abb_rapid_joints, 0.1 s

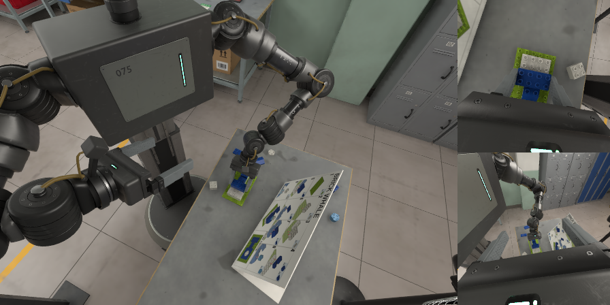R joints 60 46 -31 140 -55 25 -99, 338 -80 1328, -19 93 -31, 94 26 22, 110. L joints 49 48 -111 121 -17 -41 -120, 305 172 848, 19 -41 -89, -90 -43 0, 63. Torso joints 892. Base. Camera 620 -146 1715, -45 36 -82, 60 80 3
T_ROB_R: MoveAbsJ [59.7,45.8,-30.7,139.5,-54.9,24.9,-99.3], vmax, fine, tool0;
T_ROB_R: g_MoveTo 110.0;
T_ROB_L: MoveAbsJ [48.6,48.5,-110.6,121.3,-16.8,-40.6,-119.6], vmax, fine, tool0;
T_ROB_L: g_MoveTo 62.6;
Set_torso [892.1];
Set_base [0.0,0.0,0.0];

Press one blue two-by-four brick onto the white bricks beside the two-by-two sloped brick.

T_ROB_L: MoveAbsJ [48.3,48.2,-110.5,120.8,-16.4,-40.4,-120.0], vmax, fine, tool0;
T_ROB_L: g_MoveTo 52.6;
Set_base [0.1,0.0,0.0];
